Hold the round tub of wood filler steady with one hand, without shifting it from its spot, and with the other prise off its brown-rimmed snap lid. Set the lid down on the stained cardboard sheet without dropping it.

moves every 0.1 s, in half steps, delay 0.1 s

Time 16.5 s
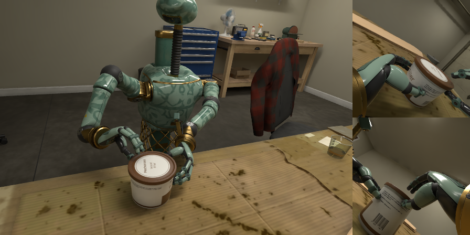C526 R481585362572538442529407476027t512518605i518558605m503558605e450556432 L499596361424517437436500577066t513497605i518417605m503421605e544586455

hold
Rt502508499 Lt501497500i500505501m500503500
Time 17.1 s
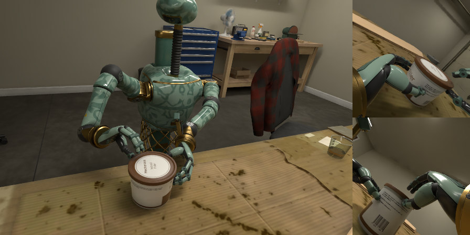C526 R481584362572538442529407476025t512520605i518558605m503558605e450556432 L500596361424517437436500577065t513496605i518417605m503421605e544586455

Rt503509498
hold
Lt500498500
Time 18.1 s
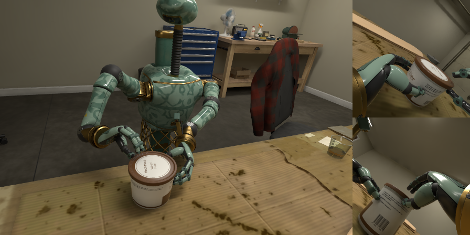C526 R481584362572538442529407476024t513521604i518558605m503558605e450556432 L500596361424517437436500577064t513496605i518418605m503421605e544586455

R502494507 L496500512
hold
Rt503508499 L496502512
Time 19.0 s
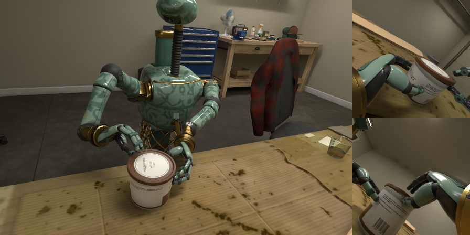C526 R480584363572537442529407477021t514524604i518558605m503558605e450555432 L499596362424517437436500577060t513492605i518418605m503421605e544586455

hold
Rt500500499
R503504502502510504500
R505512504505518506500t500499500
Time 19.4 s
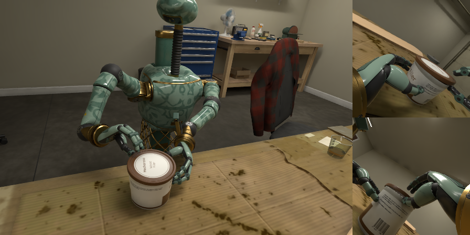C526 R480584362571538441529407476021t514524604i518558605m503558605e450555432 L499596362424517437436500577060t513492605i518418605m503421605e544586455

R507508501512512514500t499498500
R508502496520504520500t499498501
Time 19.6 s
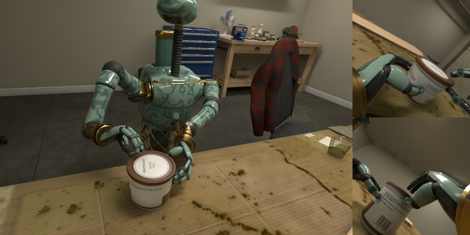C526 R481586362566542438531409471021t514524604i518558605m503558605e451553434 L499596362424517437436500577059t513492605i518418606m503421605e544586455

R509498495523500523500t499498501 Lt500497500i500508500m500504500
R511496496522500524500t499498501
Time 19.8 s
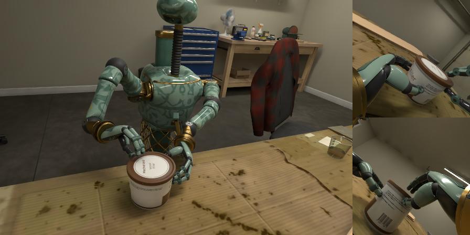C526 R481586362562552441538415464023t513522604i518558605m503558605e453551435 L499596362424517437436500577059t513492605i518418606m503421605e544586455

R509496495522500524500
R509496495521500522500i500496500m500495500
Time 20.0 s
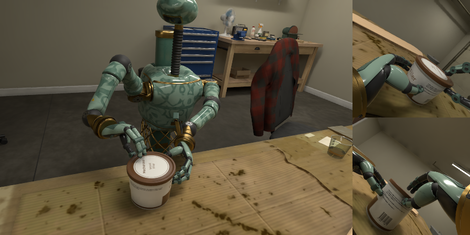C526 R482586361556562446545422457024t513521605i518558605m503558605e456548436 L499596362424517437436500577056t513490605i518420605m503422605e544586455

R507490498513502515500t500501500i500495500
R506484499507502508500i500495500m500494500
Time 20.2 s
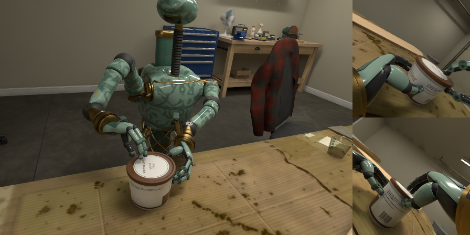C526 R482585361551570451551429452024t512519605i518556605m503556606e459547437 L499596362424517437436500577055t513490605i518420605m503423605e544586455

R502484501505500506500i500495500m500494500
R502484504507498508500i500495500m500494500 L497500508
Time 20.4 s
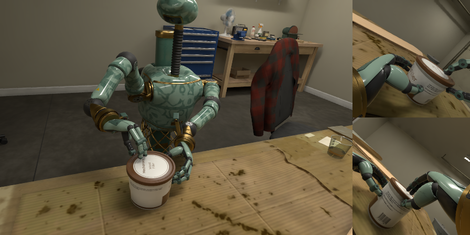C526 R482584360549573452552431449023t512517605i518553605m503552606e461546438 L499596362424517437436500577054t513489605i518421605m503423605e544586455

R502486504508500509500i500495500m500494500
R503488502508500509500i500494500m500494500
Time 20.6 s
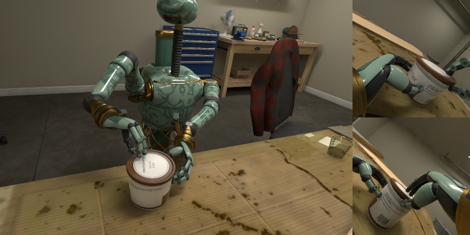C526 R482583361547576455555435448019t512517605i518550605m503548606e462545439 L499596362424517437436500577054t513489605i518421605m503424605e544586455

R503490502507500508500i500494500m500494500
R502490501i500494500m500499499
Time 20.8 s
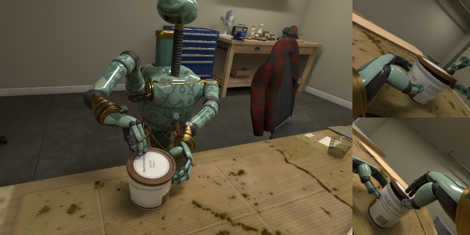C526 R483581361545579457557438446016t512518605i518547606m503547607e463545439 L499596362424517437436500577054t513489605i518422605m503424605e544586455

R504480501498500499500t501510498i500497498m500497498
R509470502496500495500t501517496i499494497m500495497
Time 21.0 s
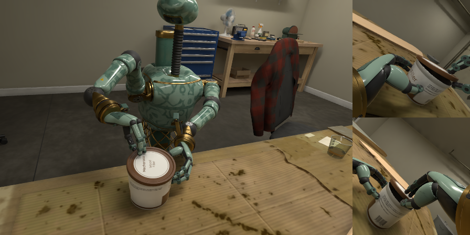C526 R483580360544579458558439445014t512518605i518545606m503546606e464544439 L499596362424517437436500577054t513489605i518422605m503424605e544586455

R514466495493500492500t502521494i499492495m500493497
R516464489490500490500t501517495i499491496
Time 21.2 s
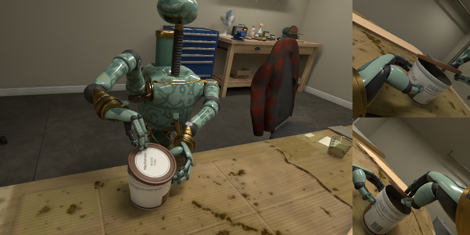C526 R484577360546578456556437446009t513523604i518545605m503545606e464544440 L499596362424517437436500577054t513489605i518422605m503424605e544586455

R518466486490500490500t501515496i499490496m501492497
R522468484490500490500i499490496m501493497
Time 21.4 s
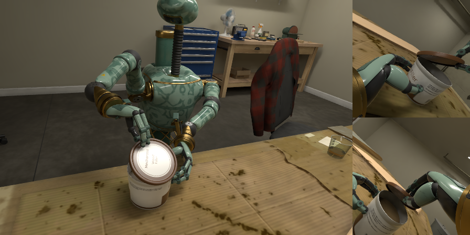C526 R486573358549574454554433449005t513526603i517544605m503544605e464544440 L499596362424517437436500577054t513489605i518422605m503424605e544586455

R523472483492500491500
R522474484492500494500
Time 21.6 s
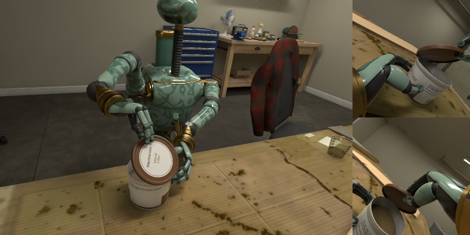C526 R489569356551571451551429451001t513528603i517542604m503542605e464545439 L499596362424517437436500577053t513489605i518422605m503424605e544586455

R520466488495500496500t500511497i500490496m501494498 Lt500496499i500507500m500505500
R515456491
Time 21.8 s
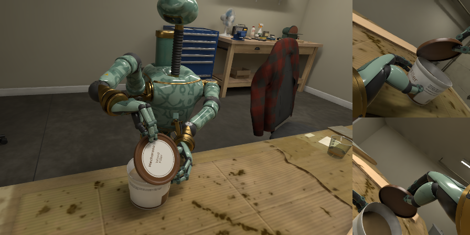C526 R491566353553569450550427453000t513529603i516542604m503541604e465546438 L499596362424517437436500577053t513489605i518422605m503424605e544586455

R510460497
R506470502t499512496i500490496 Lt501496500i500507501m500505500
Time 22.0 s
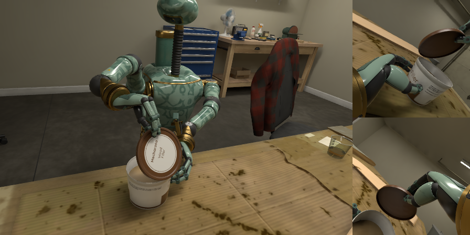C526 R492561352553569450550427453000t513529604i517541604m504540605e465547437 L499596362424517437436500577049t513487604i518425605m503427605e544586455

R502484504
Li500506500
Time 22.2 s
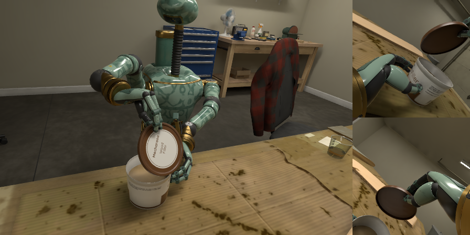C526 R493559352553569450550427453000t513529604i518540604m504540605e465547437 L499596362424517437436500577046t513486604i518426605m503428605e544586455

Rm500494496 Lt500497500
hold
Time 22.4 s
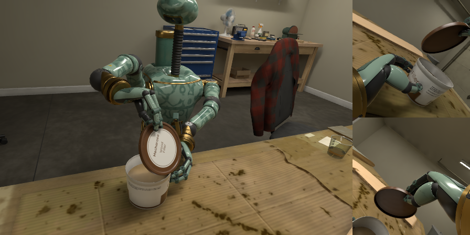C526 R492558352553568450550427453000t513529604i519540604m504541606e465547437 L499596362424517437436500577045t513486604i518427605m503429605e544586455

hold
hold
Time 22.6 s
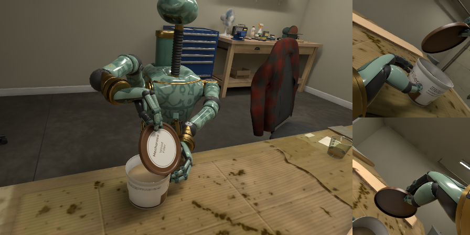C526 R492559352553568450549427453000t513529604i519540604m505541605e465547437 L499596362424517437436500577044t513485604i518427605m503430605e544586455

R480498497500508500500 L501498508t500499500i500502500m500501500
R456498488500514500500 L506498512t500501500i500499500m500499500
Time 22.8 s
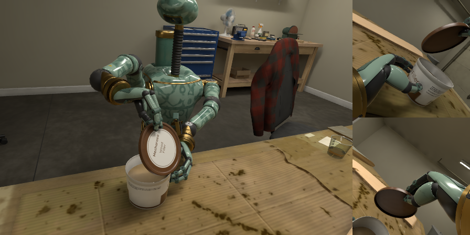C526 R492559352552568449549427453000t513529604i519540604m505541605e465547437 L499596362424517437436500577044t513485604i518428605m503430605e544586455

R434500481500522500500 L512496517t500502500i500498500m500498500
R417500476500528500500 L523492523t500504500i500496500m500496500
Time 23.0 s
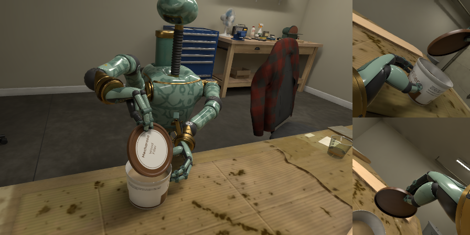C526 R485558349549568446546427449000t513529604i519540604m505541605e464547437 L499596363424517437437500577044t513485604i518427605m503430605e545586455

R413498475499530502500 L537484534t500511500i500492500m500492500
R414504474500530503500 L548474542t500519500i500487500m500485500e577482509
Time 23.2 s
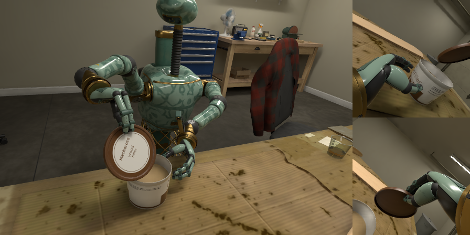C526 R475558346543568441540427444000t513529604i519540604m505541605e461548436 L502595365424517437436500577049t512488604i518425605m503427605e550584455

R418520475502528501500t501512496i497492496 L551458545t500521499m500485500
R423538478500526500500 L548448542i500493499
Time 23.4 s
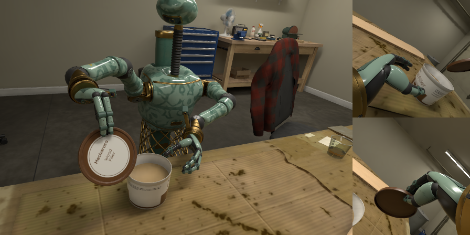C526 R466559343536569437534428440000t513529604i519540604m505541605e458550435 L507592370424517437436500577071t512500605i518415605m503418606e559582456

R443562486500520500500 L537452534
R463580492500514500500 L526464525
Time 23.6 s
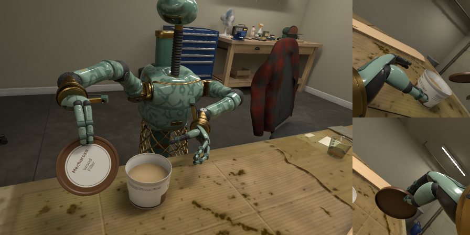C526 R458564340530569434529428437000t513529604i517540604m505541605e455552433 L512586374424517437436500577081t512509604i518412605m503412605e567577458

R481580495499508502500 L515480514
R490572500499504502500
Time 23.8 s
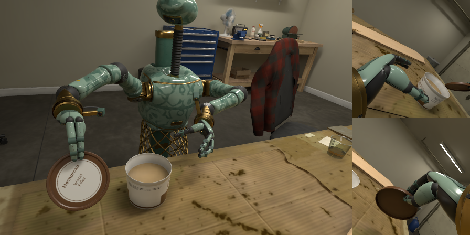C526 R454574339528569433526428436000t513529604i517540604m505540605e454554432 L514583376424517437436500577081t512510603i518411604m503411605e571574460

R495556504502502501500
R497544508502502501500 L502500504
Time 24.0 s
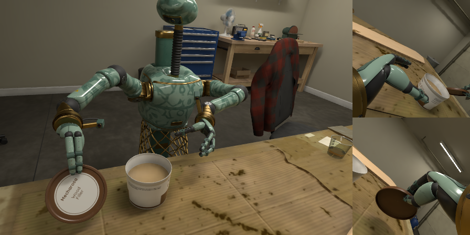C526 R453581338527569433526428436000t513529604i517540604m505540605e453556431 L515583376424517437437500577081t512510603i518411604m503411605e571573461

R493538525500502500500
R487536543
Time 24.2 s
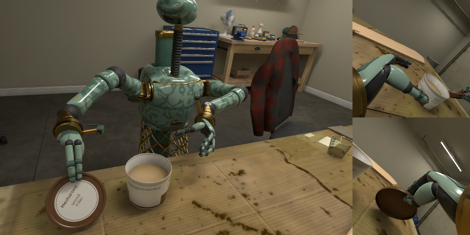C526 R453586339526569433525428436000t513529604i517540604m505540605e453557431 L515583376424517437437500577081t512510603i518411604m503411605e571573461

R484542546502500501500
R487548540506498502500
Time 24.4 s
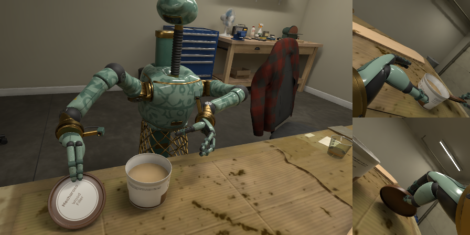C526 R451589344526569432525427436000t513528604i517541605m505540604e452555432 L515582376424517437437500577081t512510603i518411604m503411605e571573461

R490550533
R492548524506500502500t500518494m499495498
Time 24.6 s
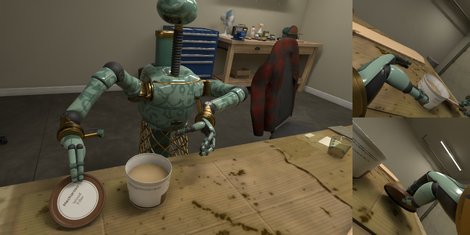C526 R449594348526570433526428435004t513524605i517541605m505541605e451554433 L515582376424517438437500577081t512510603i518411604m503411605e571573461

R495542516508500503500i500492497m499495498
R499534512509500502500
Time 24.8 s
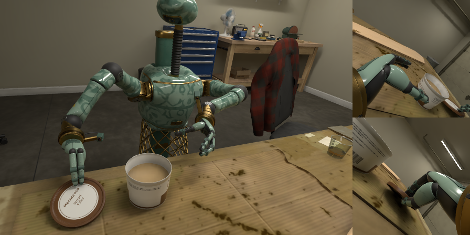C526 R448599350525570434526429434008t513521605i517541605m504542605e450555433 L515582376424517438437500577081t512510603i518411604m503411605e571574460

R499522507
Ri498493497
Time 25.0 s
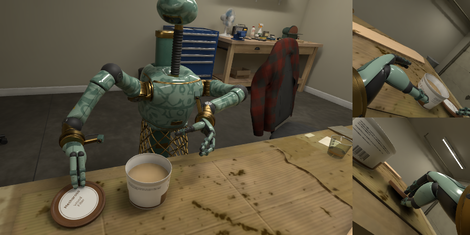C526 R448602351525572435526430433010t513519605i519541605m503544606e449555433 L515582376424517438437500577081t512510603i518411604m503411605e571574460

hold
hold
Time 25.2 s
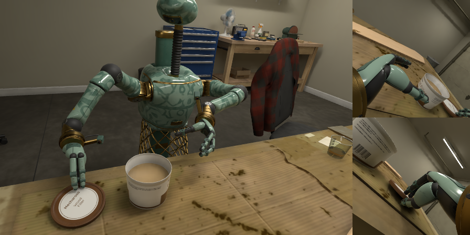C526 R448602351525572435526430433011t513519606i519541605m503544606e449556433 L515583376424517438437500577081t512510603i518411604m503411605e571574460

R502502501514500505500t501519496i499495498m501494498
R503500502525500510500t500506499i500498499m500498499
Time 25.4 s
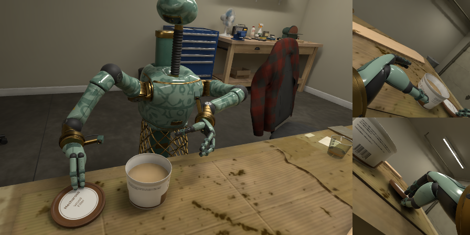C526 R448602351525573436526431432011t513519606i518541605m503544606e449556433 L515583376424517437437500577081t512510603i518411604m503411605e571574460

R501500506529500512500t500499500i501500500m500500499
R499498512527500511500t500499500i501502500m500501500
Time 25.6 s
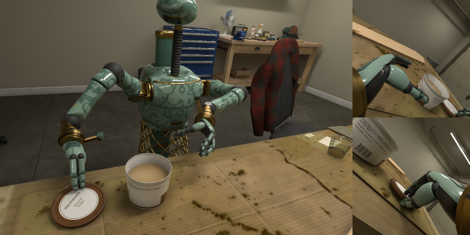C526 R448603352522580444529439426014t513517606i518542605m503545607e451554433 L515583376424517437437500577081t512510603i518411604m503411605e571574460

R493492522t500498499i500503499m500502499
R491482528506500502500t500495499i500505500m500505500
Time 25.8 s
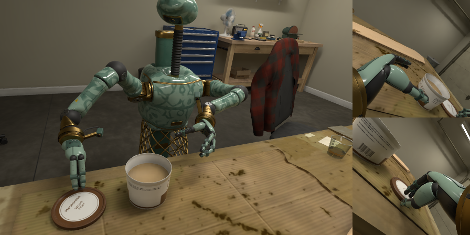C526 R447603353519585451531448421014t513517606i519542605m503545606e453553433 L515583375424517437436500577081t512510603i518411604m503411605e571574460

R491464531t500492499i500517500m500514499
R494444528t500502500i500510501m500508500
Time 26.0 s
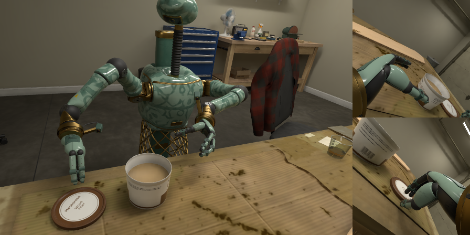C526 R446601356519586452531449420020t513515605i519546605m503548606e453551435 L515583376424517437437500577081t512510603i518411604m503411605e571573461

R494426524t500497499i499514500m500513499
R495420519t500490499i499517500m500516499
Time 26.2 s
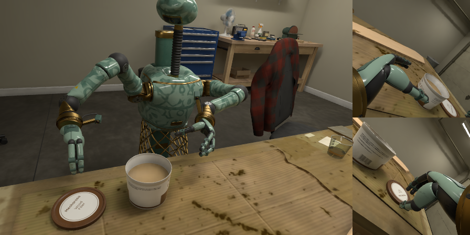C526 R445594359519586452531449420029t513513605i519555605m503556606e454547438 L515582376424517438437500577081t512510603i518411604m503411605e571573461

R498432516t500480500i499524500m500523500
R499450512t500479499i500523500m501525500
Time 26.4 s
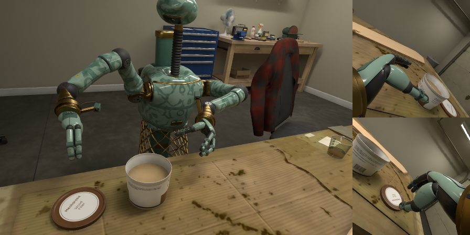C526 R444585360519586452531449420046t513508605i518566606m503566605e455544441 L515582376424517437437500577081t512510603i518411604m503411605e571573461

R499474507t500486498i500516499m501519500
Ri500511498
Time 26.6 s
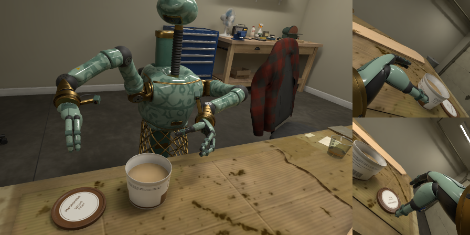C526 R444581361519586452531449420076t513493604i518582606m503582606e456542443 L515583376424517437437500577081t512510603i518411604m503411605e571574461

R500498503
hold
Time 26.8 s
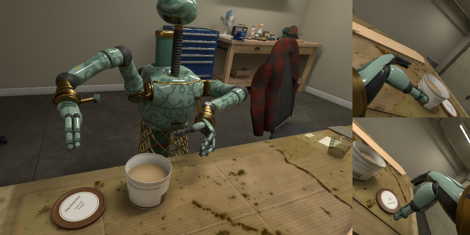C526 R444580361519586452531449420080t513490603i518587605m504589605e456542443 L515583376424517438437500577081t512510603i518411604m503411605e571574460

hold
hold
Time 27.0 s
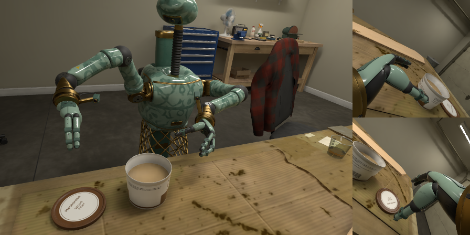C526 R444580361519586452531449420080t513490603i518589604m504589605e456542443 L515583376424517438437500577081t512510603i518411604m503411605e571573461

hold
hold
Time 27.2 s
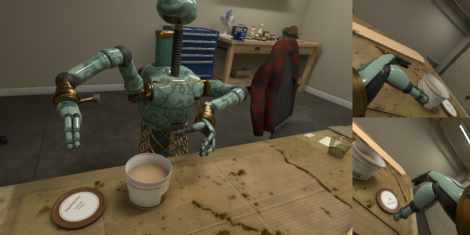C526 R444580361519586452531449420080t513490603i518589604m504589605e456542443 L515583376424517437437500577081t512510603i518411604m503411605e571573461

hold
hold
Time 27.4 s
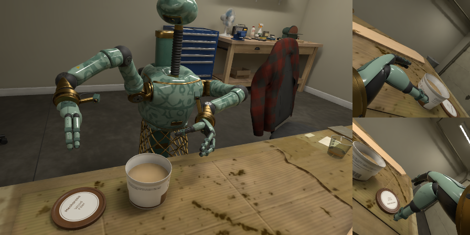C526 R444580361519586452531449420080t513490603i518589604m504589605e456542443 L515583376424517437437500577081t512510603i518411604m503411605e571573461

hold
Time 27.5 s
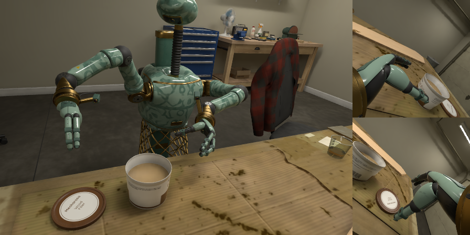C526 R444580361519586452531449420080t513490603i518589604m504589605e456542443 L515583376424517437437500577081t512510603i518411604m503411605e571573461

hold
hold
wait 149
done
